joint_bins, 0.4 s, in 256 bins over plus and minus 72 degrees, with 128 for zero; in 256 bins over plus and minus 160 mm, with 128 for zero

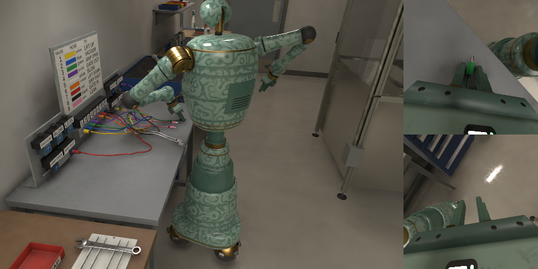R joints 64 145 -120 138 85 -14 -14, 106 -482 153, 49 0 -87, 1 -100 0, 26. L joints 35 42 -77 120 73 -69 -12, 255 59 16, -9 -49 -87, -98 18 -1, 26. Torso joints 422. Base. Camera -1145 1042 827, 68 -56 -47, -61 -79 5

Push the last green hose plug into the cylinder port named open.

128 128 128 128 128 128 128 59 128 128 128 128 128 128 128 0 128 128 128 128
